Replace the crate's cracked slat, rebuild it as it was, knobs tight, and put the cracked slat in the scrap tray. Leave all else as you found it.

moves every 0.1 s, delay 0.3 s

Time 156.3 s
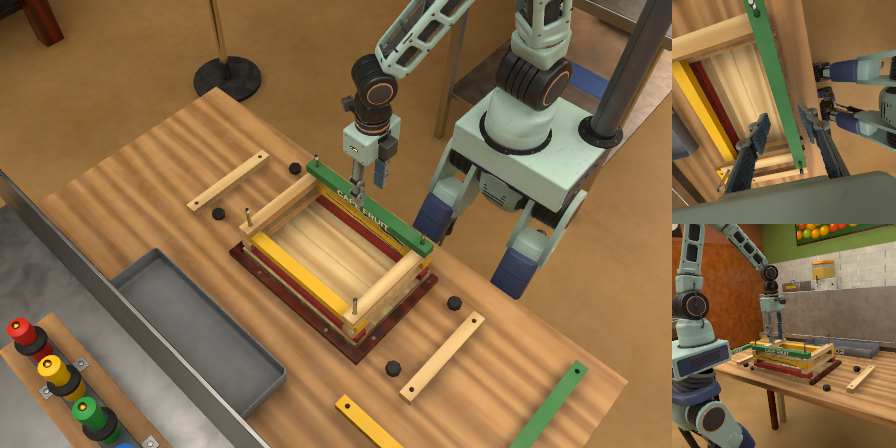C555 R514743446501600500569500572052e571608461

hold
R500508500
R500516500
R500521499
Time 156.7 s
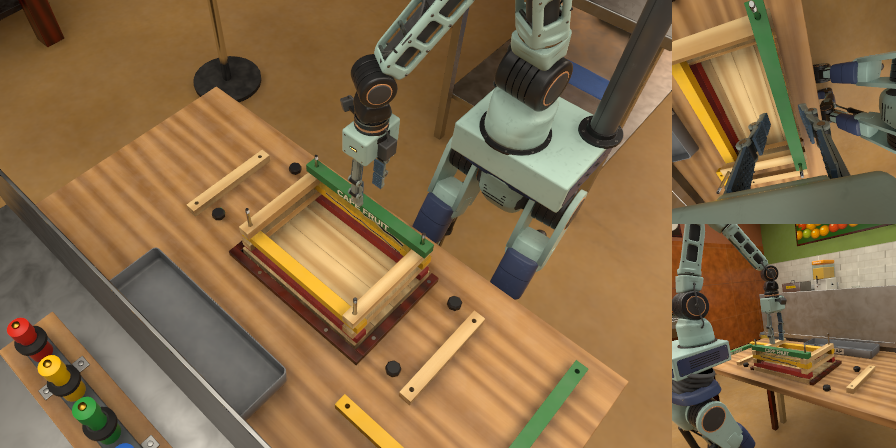C555 R514743445500600500569500572052e571608461

R500523499
R500521500
R499516500
R500508500
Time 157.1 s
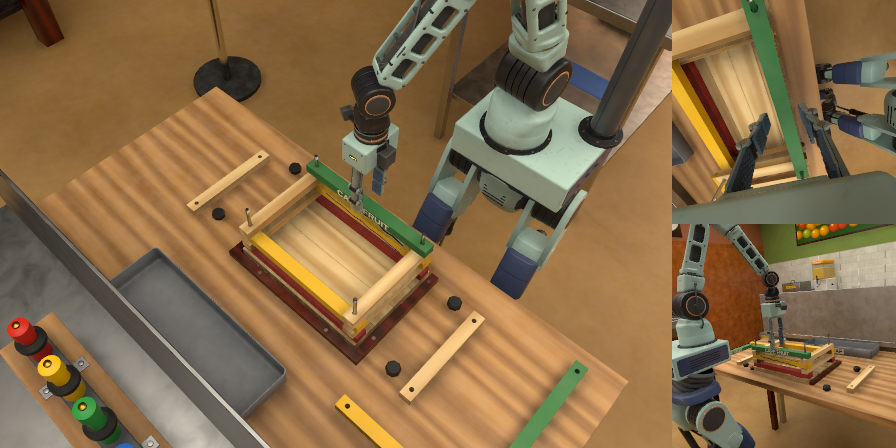C555 R515752445500600500569499572052e565611456

hold
hold
R500499500500501500460
R500500500500501500460
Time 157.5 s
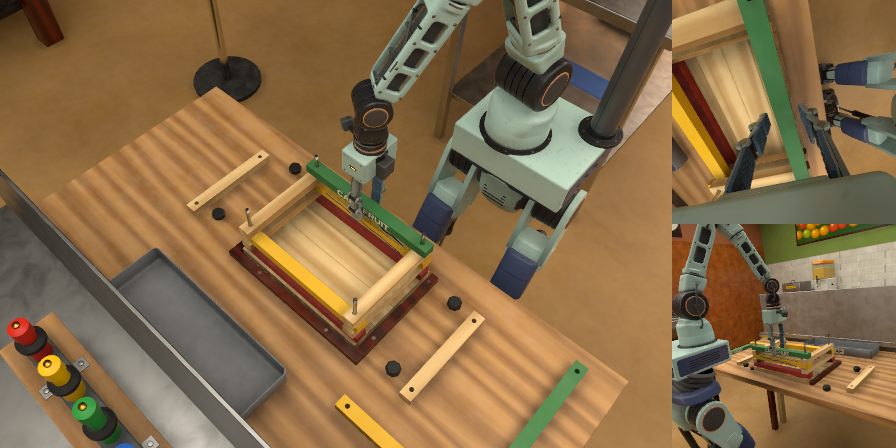C555 R514756445500600500569499572052e562612454

R500500500500500500460
R500500500500499500460
R500500500500500500471
hold
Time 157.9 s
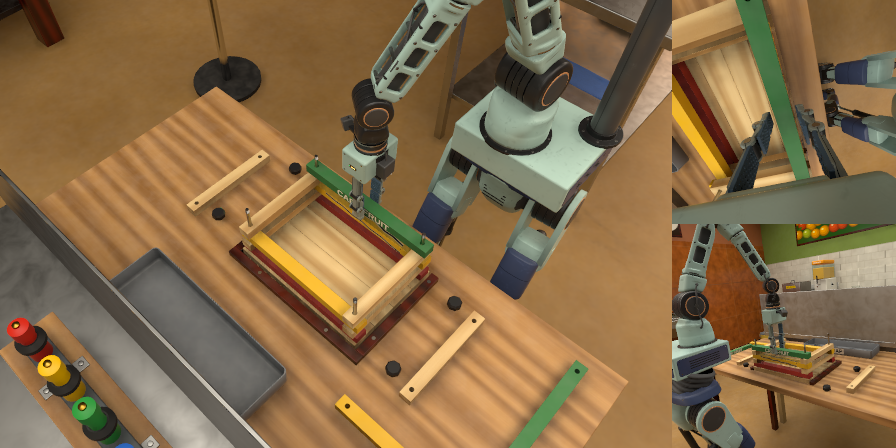C555 R514756445500600500570500572030e562612454

hold
hold
hold
hold
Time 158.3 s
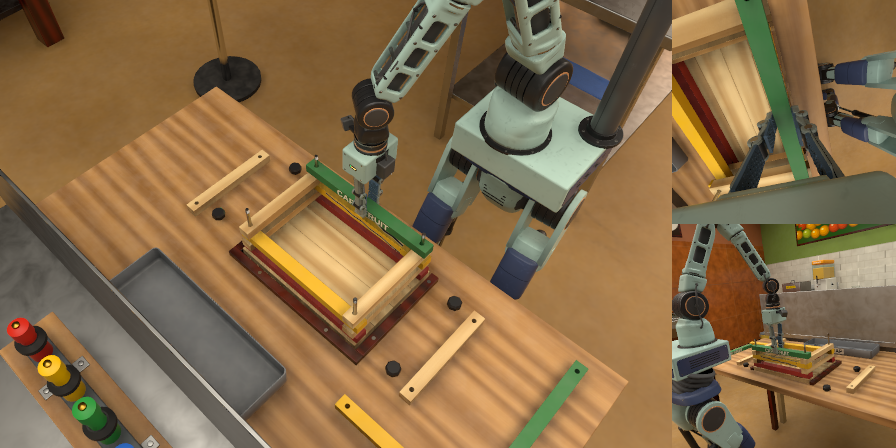C555 R515756445500600500569499572027e562612454

R500488500
R500476500
R500466500
R500462500500500500500
R501463498500499500500
